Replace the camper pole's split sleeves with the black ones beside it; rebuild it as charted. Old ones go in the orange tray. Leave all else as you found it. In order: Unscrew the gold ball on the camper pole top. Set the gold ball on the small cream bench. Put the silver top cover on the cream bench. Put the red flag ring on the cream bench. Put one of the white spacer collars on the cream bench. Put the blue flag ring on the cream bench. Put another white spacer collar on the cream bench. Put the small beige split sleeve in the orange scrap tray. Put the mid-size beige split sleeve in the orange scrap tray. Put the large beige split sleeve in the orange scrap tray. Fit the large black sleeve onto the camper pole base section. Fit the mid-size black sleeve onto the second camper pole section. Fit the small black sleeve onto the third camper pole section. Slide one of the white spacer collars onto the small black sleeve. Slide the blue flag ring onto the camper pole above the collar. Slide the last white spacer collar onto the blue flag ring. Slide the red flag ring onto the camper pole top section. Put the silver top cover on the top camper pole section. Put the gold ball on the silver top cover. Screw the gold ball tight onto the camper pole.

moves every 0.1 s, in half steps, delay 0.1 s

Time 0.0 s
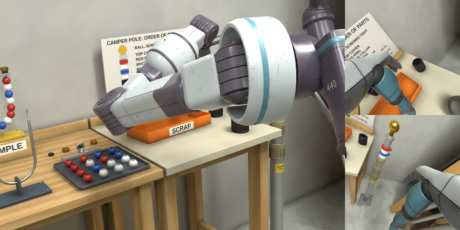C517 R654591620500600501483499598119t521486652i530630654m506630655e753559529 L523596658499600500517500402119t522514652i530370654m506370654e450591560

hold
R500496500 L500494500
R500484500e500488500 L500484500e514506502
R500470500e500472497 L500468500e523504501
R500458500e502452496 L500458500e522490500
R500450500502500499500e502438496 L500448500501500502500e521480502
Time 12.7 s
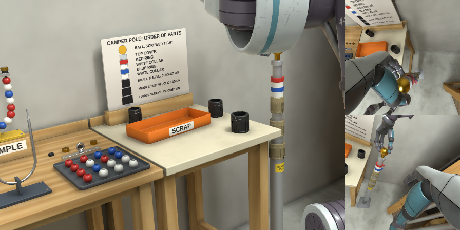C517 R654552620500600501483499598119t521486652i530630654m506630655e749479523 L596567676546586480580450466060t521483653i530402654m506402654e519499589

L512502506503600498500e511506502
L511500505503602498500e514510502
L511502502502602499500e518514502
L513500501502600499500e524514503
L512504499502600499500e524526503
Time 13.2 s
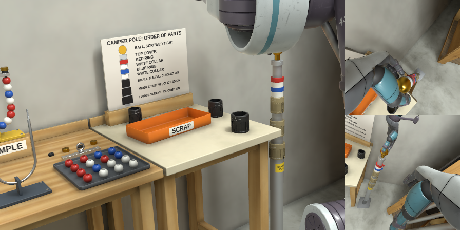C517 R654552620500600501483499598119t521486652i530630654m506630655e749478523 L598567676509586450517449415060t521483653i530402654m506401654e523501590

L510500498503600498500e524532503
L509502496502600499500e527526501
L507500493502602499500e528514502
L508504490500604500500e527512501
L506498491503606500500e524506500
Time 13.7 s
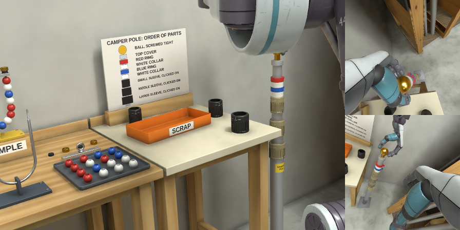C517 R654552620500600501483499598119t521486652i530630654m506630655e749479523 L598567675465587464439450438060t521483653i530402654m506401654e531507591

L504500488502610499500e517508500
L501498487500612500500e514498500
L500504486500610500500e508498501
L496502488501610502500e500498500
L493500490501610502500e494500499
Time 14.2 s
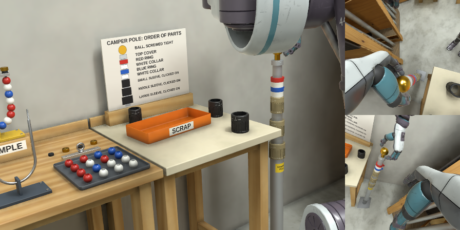C517 R654552620500600501483499598119t521486652i530630654m506630655e749479523 L599567674452587513416450521060t521483653i530402654m506401654e534508591

L492502491498612501500e489502498
L490502492498612501500e483502500
L488502494501610502500t501496500i500502500m500502500e476500500
L486498498501610502500t501493500i500506500m500505500e473496499
L487498499500604503500t500490500i500509500m500509500e477494499
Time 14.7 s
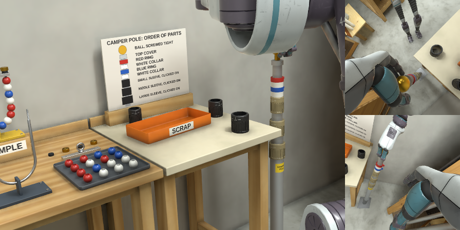C517 R654552620500600501483499598119t521486652i530630654m506630655e749479523 L598567674488586549478449583058t521481653i530403654m506402654e528508590

L488504501498586501500t500491500i500506500m500510500e480498499
L494498502500562500500t500496500i500502500m500500501e486496498
L497500502500530500500t500489498i500506498m500501499
L500500500t501480496i499512497m500504498
Lt501479495i499515497m500507497
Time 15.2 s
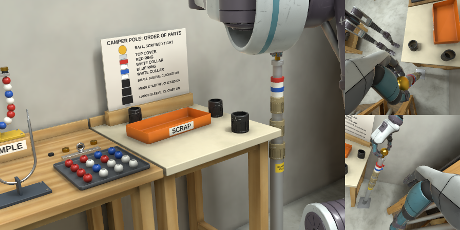C517 R654552620500600501483499598119t521486652i530630654m506630655e749478523 L597567674517587547528450582044t522473653i530409654m506408654e523507590

Lt501478495i499516497m500509498
Lm501509498
Li500516497
Lt501477495
L502502499500482500500
L505504497498456501500
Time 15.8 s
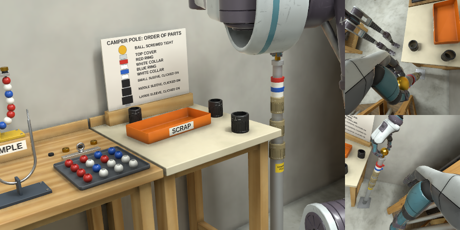C517 R654552620500600501483499598119t521486652i530630654m506630655e749478523 L597567674515587548526450583042t521473653i530411654m506409654e523508590

L507506495498426501500e518504502
L508506497498402501500e521502502
L512504499497392500500e526504502
L511504502497388500500e526506502
L511506505497388500500t504476495i499514497e523504501
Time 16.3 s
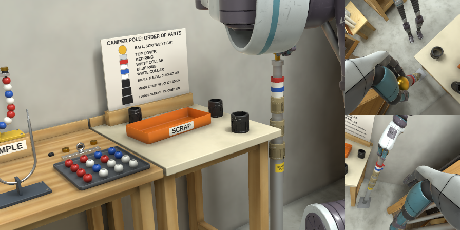C517 R654552620500600501483499598119t521486652i530630654m506630655e749478523 L597567673475586544458450575042t520473653i530411654m506409654e528508590

L510506508497388500500e519502499
L508504509499388498500e510500500
L505504511499388498500e503500500
L505504514499388498500e497498500
L503504515499388498500e490496500
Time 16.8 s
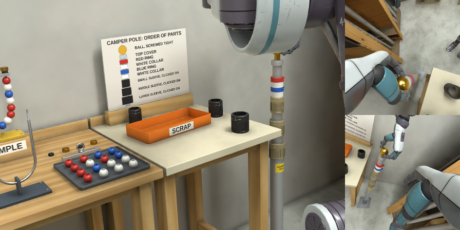C517 R654552620500600501483499598119t521486652i530630654m506630655e749478523 L599567673449586499414449500042t521473653i530411654m506409654e534508591

L500504514502388499500e483494500
L498504514502392499500e476494500
L496504512500394497500e473492499
L492504510499396498500e468492500
L491504508500398500500e467490498
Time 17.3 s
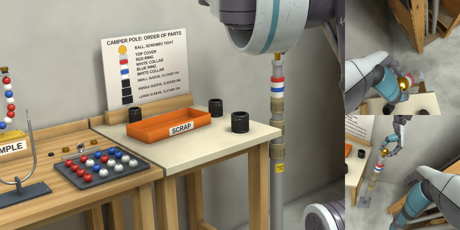C517 R654552620500600501483499598119t521486652i530630654m506630655e749479523 L600567674474586456456449426042t521473653i530411654m506409654e531506590

L491504508500398500500e467490498
L490504507500398500500e469488497
L488504504500400500500e469490497
L488504501501400502500e473490497
L487504499498398501500e479490498
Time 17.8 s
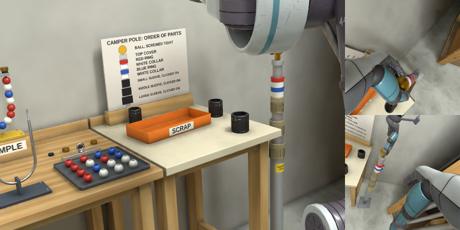C517 R654552620500600501483499598119t521486652i530630654m506630655e749479523 L599567676521586454535450421042t521473653i530411654m506410654e524503590

L489504498498398501500e484492499
L491504497498398501500e489494498
L493504493498400501500e494494499
L494504492497408502500e502494499
L495504493497420502500t504476494m500507499
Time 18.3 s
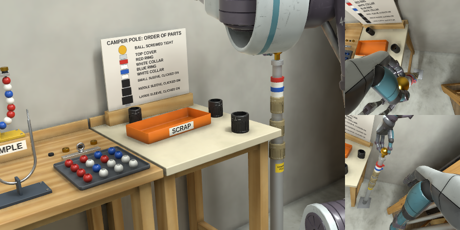C517 R654552620500600501483499598119t521486652i530630654m506630655e749478523 L597567676550586491585450484042t521473653i530411654m506410654e518500589

L499502496498446501500t502488498i500507499m500503500
L500500497498476501500t499500500i500501500m500501500
Lt500501500i500499500m500499500
L501498502
L501498502500516500500t500499500i500499500m500499500
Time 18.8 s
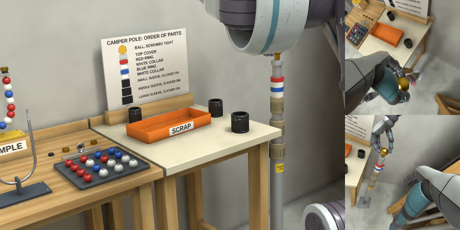C517 R654552620500600501483499598119t521486652i530630654m506630655e749479523 L597567676549587508586450513046t521476653i530410655m506409654e519500589

L502500503500544500500t500501500i500499500m500499500
L502500506500570500500t500505500i500495500m500495500e497500500
L503500508502588499500t500509500i500493500m500491500
L503500508502598499500t500506500m500493500e500502500
L505502507502600499500m500498500e507504500
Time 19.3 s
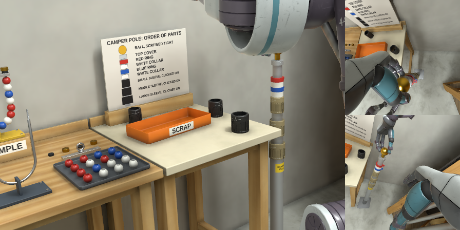C517 R654552620500600501483499598119t521486652i530630654m506630655e749479523 L597567676545587479579450464059t521482653i530404655m506401654e519501589

L508500504502600499500e511506502
L509502503502602499500i499499500m500502500e514512502
L511502502503602498500t500499500e517514503
L513498501503600498500e521510502
L510502498502600499500e526512502
